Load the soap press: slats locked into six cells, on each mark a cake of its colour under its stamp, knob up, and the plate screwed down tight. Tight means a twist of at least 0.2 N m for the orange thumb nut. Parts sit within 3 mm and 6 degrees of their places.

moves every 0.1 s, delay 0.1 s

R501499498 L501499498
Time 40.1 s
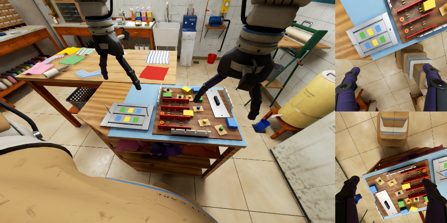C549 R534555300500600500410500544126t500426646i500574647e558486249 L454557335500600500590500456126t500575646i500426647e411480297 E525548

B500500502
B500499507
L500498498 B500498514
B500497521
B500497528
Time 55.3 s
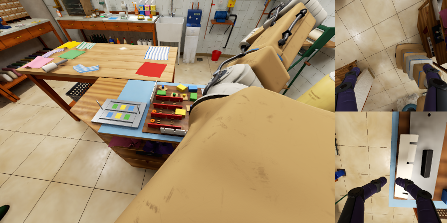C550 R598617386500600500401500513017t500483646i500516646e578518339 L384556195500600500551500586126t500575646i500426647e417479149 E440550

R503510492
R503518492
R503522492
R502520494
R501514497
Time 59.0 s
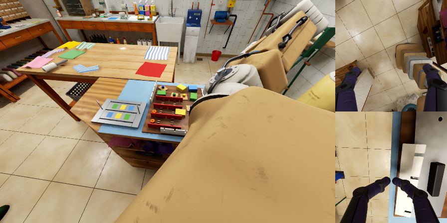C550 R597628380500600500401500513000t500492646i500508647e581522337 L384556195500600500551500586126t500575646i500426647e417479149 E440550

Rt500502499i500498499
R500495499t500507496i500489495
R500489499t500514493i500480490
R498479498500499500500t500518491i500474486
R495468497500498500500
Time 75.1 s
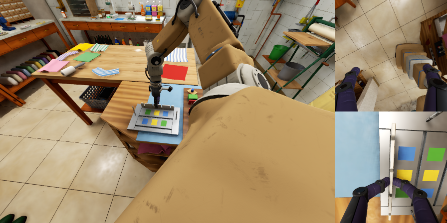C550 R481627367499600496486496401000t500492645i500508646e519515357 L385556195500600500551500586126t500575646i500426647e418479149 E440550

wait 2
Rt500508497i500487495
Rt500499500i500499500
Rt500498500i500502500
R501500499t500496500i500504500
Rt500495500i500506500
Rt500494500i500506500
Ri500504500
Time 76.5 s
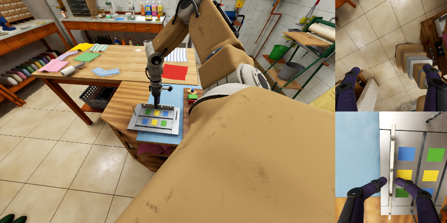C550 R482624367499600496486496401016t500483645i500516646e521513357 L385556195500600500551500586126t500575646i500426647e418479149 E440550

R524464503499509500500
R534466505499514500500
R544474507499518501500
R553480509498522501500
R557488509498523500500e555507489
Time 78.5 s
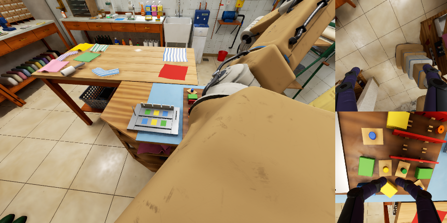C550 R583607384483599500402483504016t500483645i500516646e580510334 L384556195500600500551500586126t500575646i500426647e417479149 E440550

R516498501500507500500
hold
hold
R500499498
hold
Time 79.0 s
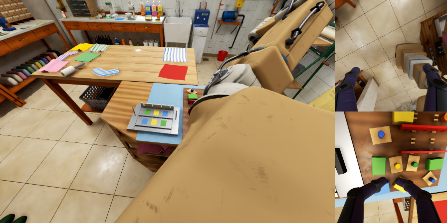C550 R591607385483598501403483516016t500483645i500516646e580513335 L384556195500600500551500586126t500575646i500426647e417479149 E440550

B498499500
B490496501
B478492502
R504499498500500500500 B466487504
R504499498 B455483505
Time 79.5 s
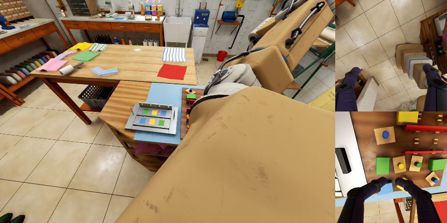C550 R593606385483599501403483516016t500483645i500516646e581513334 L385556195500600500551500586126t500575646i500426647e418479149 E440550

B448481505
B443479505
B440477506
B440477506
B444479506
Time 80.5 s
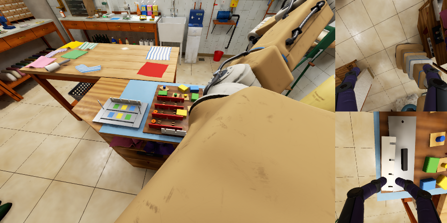C550 R591607385483598501403483516016t500483645i500516646e578513335 L384555195500600500551500586126t500575646i500426647e415479150 E440550

hold
hold
hold
hold
Rt500498500i500502500
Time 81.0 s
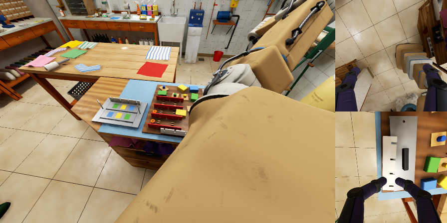C550 R591606385483599501403483516016t500483645i500516646e581513335 L384556195500600500551500586126t500575646i500426647e418479149 E440550

R501503498t500486500i500514500
R501507498t500480500i500521500
R502515498
R503522498t500491500
R502526498500501500500
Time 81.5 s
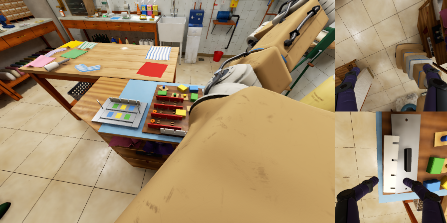C550 R592611385483599501403483516053t500464645i500534647e581515335 L384556195500600500551500586126t500575646i500426647e417479149 E440550

R500524499
R498517499501500500500
R498511499
R499504498
hold
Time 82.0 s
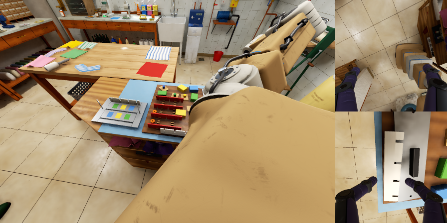C550 R591622385483598501403483517057t500463646i500537646e582522337 L384556195500600500551500586126t500575646i500426647e417479149 E440550

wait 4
R501499498
hold
R501498498
hold
hold
R499502499t500498500i500502500
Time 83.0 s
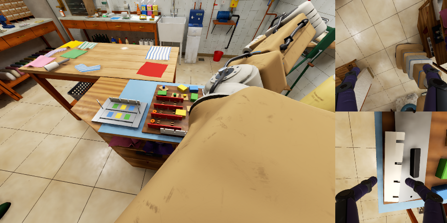C550 R592622385483598501403483517057t500463646i500537646e582523337 L384556195500600500551500586126t500575646i500426647e417479149 E440550

R498507499501501501500
R497512499
R497514499502500501500
R497513499
R497511499501500501500
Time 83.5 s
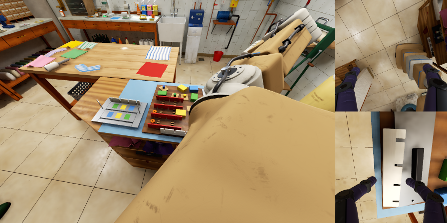C550 R591627385482598503403481517060t500461646i500539646e582526337 L384556195500600500551500586126t500575646i500426647e417479149 E440550

R498509499
R499507499
R499504498
hold
hold
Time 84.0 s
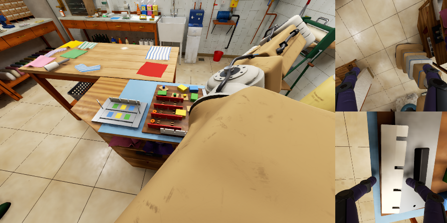C550 R589632385481598503403480517061t500461646i500539646e582529338 L384556195500600500551500586126t500575646i500426647e417479149 E440550

R501498499
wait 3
R500499498
R500501498
R500502499
R499502500
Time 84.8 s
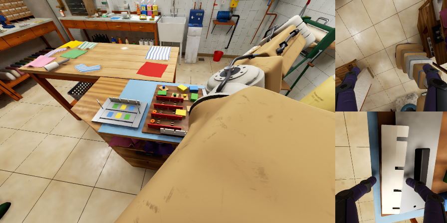C550 R590632385481598503403481517061t500461646i500539646e582529338 L384556195500600500551500586126t500575646i500426647e417479149 E440550

R499502499
R499502498
R500501499
R500501499
hold
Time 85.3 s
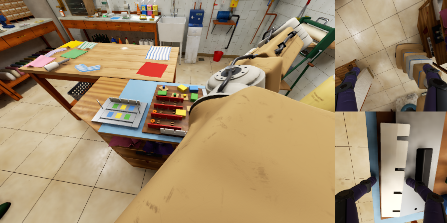C550 R589634385481598503403481517061t500461646i500539646e582531338 L384556195500600500551500586126t500575646i500426647e417479149 E440550

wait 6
Ri500500501
Rt500505500i500495500
R501498499
Ri500495500
R501498498t500504500i500495500
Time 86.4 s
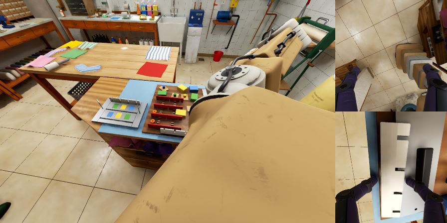C550 R589634385481598503403480517054t500465646i500536646e582531339 L384556195500600500551500586126t500575646i500426647e417479149 E440550

R500498498t500504500i500495500
Rt500504500i500495500
Rt500504500i500495500
Rt500504500i500495500
Rt500499500i500495500
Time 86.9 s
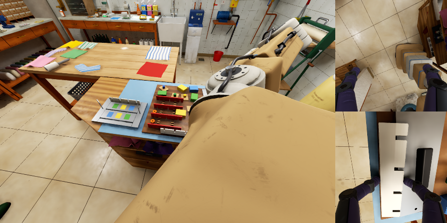C550 R589634385481598503403480517046t500470646i500533647e582531338 L384556195500600500551500586126t500575646i500426647e417479149 E440550

Rt500503499i500495499
Rt500505499i500491498
Rt500507499
Rt500507499i500490498
Rt500508498i500489498
Rt500509498i500487497
R500498499t500510498i500486497
R500497499i500484497
R500496499t500511497i500483496
R500494499t500512497i500482496
R500493499t500514496i500481495
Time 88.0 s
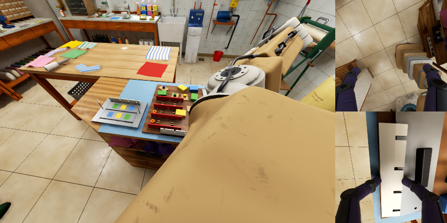C550 R589633385481598503403481517038t500473645i500528646e582530338 L384556195500600500551500586126t500575646i500426647e417479149 E440550

R500492498
R500490499t500513497i500479494
R501490498i500477493
R501492498t500514496i500476492
R500495499t500515495i500474491
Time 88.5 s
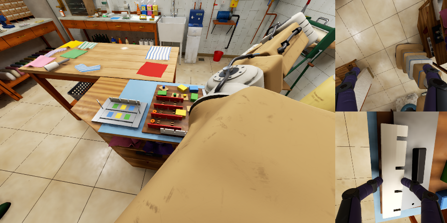C550 R589630385481598503403481517037t500475646i500528647e583528337 L384556195500600500551500586126t500575646i500426647e417479149 E440550

hold
R500498499t500517495i500472490
hold
R500497498
R500494498
R501490498
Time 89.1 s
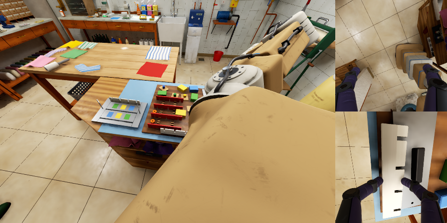C550 R589629385481598503403481517036t500476646i500528647e583527337 L384556195500600500551500586126t500575646i500426647e417479149 E440550

R500486499
R500484499
R500482499
R500483498500498500500
R498485497500495500500
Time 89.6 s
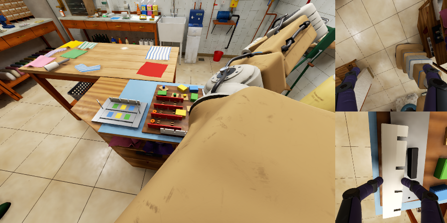C550 R589623385481598503403481517036t500476646i500528647e583523336 L384556195500600500551500586126t500575646i500426647e417479149 E440550

R496488497500491500500
R494492496500488500500
R492495495500485500500
R491497495500482501500
R491498495500480501500
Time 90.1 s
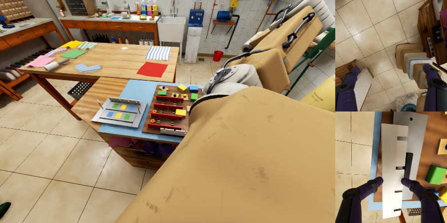C550 R587618384481598500402481500036t500476646i500529647e581518336 L384556195500600500551500586126t500575646i500426647e417479149 E440550

R491499495500480500500
R490499494500480500500
R490498494500480500500
R490498494501481500500
R491498495501481500500
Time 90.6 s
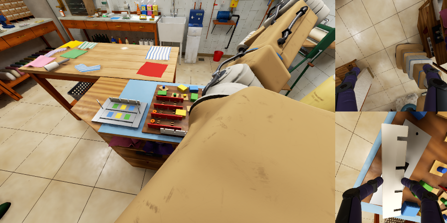C550 R581618382482598493409481462036t500476646i500529647e577515339 L384556195500600500551500586126t500575646i500426647e417479149 E440550

R491498495500481500500
R490498495500480500500
R490499494500480501500t500515495i500471488
R490498494500481501500
R490498494500481500500
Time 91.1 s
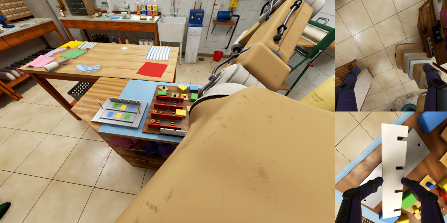C550 R577618380485598488426481436036t500476646i500528647e574513341 L384556195500600500551500586126t500575646i500426647e417479149 E440550

R491498495501481500500
R490499494501480500500
R490498494500480500500
R490498495500480500500
R491498495500480500500
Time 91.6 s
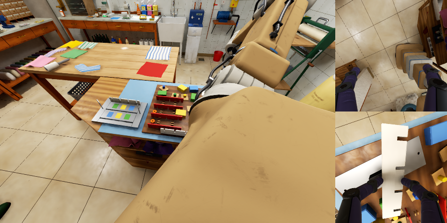C550 R571618377490598484453481414036t500476646i500528647e569511343 L385556195500600500551500586126t500575646i500426647e417479149 E440550

R491498495501480500500
R491498494501480500500
R491498494500481500500
R492498495500481500500
R493498496500480500500
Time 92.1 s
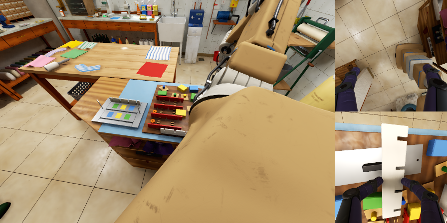C550 R567618375497598482486482403036t500476646i500528647e565508345 L385556195500600500551500586126t500575646i500426647e418479149 E440550

R494498496501481500500
R494498495501481500500
R493498495501481500500
R493499495500480500500
R493498496500480500500
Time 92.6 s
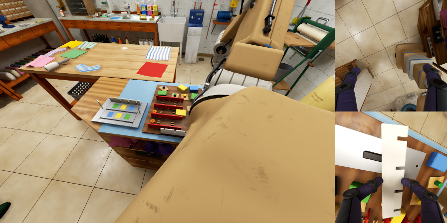C550 R563618374503598483520483404036t500476646i500528647e560505346 L385556195500600500551500586126t500575646i500426647e418479149 E440550

R493498496501480500500
R494498496501481500500
R494498495501480500500
R494498495500480500500
R494498495500480500500
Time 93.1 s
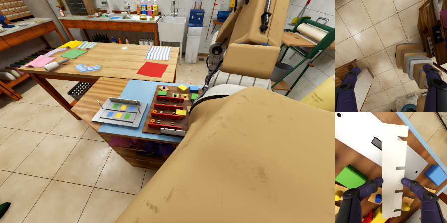C550 R559618372510599487556483419036t500476646i500528647e555502347 L385556195500600500551500586126t500575646i500426647e418479149 E440550

R494499496501481500500
R493498495501481500500
R493498495500481499500
R494498495500480499500
R494498496501480500500
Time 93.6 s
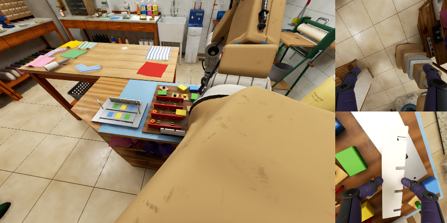C550 R556618371514599491578483440036t500476646i500528647e552500347 L385556195500600500551500586126t500575646i500426647e418479149 E440550

R494498495501481500500
R494498495500481500500
R494498495500482500500
R495498496500485500500
R497499497501489500500
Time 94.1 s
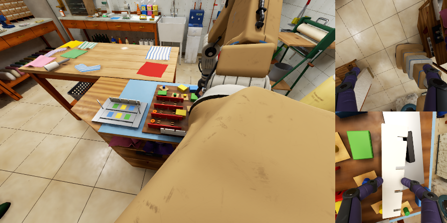C550 R553618369517599496594483471036t500476646i500528647e549498347 L385556195500600500551500586126t500575646i500426647e418479149 E440550

R498499498500493500500
R499498498500496500500
R500498498500498500500
hold
hold
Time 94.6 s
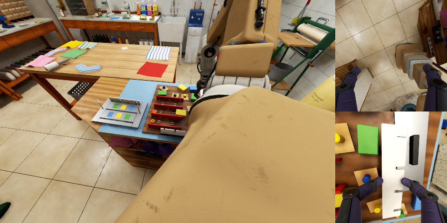C550 R552618369517598499597483483036t500476646i500528647e548497347 L385556195500600500551500586126t500575646i500426647e418479149 E440550

B502501500
Rt500514496i500470488 B507503500
B514506500
B523509500
B530512500
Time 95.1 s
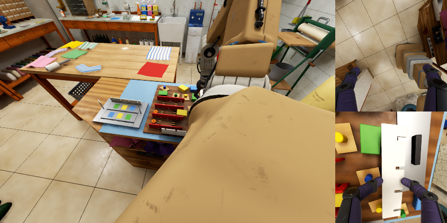C550 R551618369517599499597483483036t500475646i500528647e546497347 L384555195500600500551500586126t500575646i500426647e416479149 E440550

B537515499
B542517499
B546518500
B546519500
B547519499
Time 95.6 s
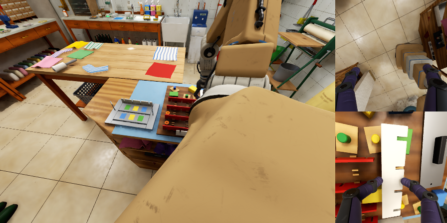C550 R552618369517598499597483483036t500475646i500528647e547497347 L384556195500600500551500586126t500575646i500426647e418479149 E440550

B545518499
B542517500
B537515500
B530512500
B523509500
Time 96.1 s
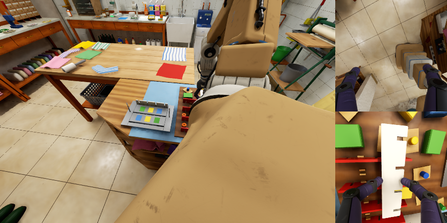C550 R552618369517598499597483483036t500475646i500528647e549497347 L385556195500600500551500586126t500575646i500426647e419479149 E440550

B514505500
hold
hold
hold
hold
